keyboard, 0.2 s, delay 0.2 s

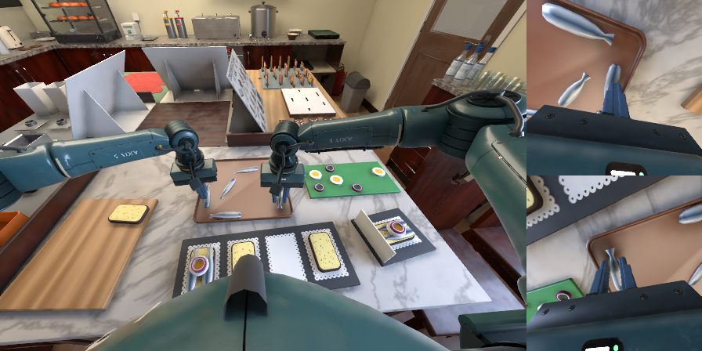R 49 437 341, 0 100 0, -100 0 2, 19. L -184 445 363, 1 100 1, -99 1 -16, 0. Base. Camera 468, 0 71 71, 100 0 0

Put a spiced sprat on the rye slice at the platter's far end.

R> d8 r5 s12 e16 x5 L> d5 w1
